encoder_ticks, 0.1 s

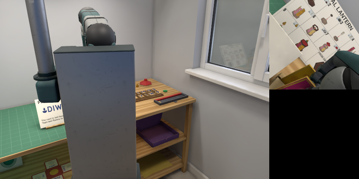R joints -15 73 85 -16 -16, 658 161 162, 8 -15 -99, 89 46 0, 0, tips 15 40 124, 21 54 125, 4 54 125. Torso joints 936. Base. Camera -756 -81 729, 93 -5 -37, -6 -100 -1
1883,2875,3015,1870,1867,0,15,40,124,21,54,125,4,54,125,936,0,0,2048

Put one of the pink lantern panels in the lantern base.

1882,2793,3073,1894,1867,0,17,55,119,21,43,121,4,49,122,936,0,0,2048
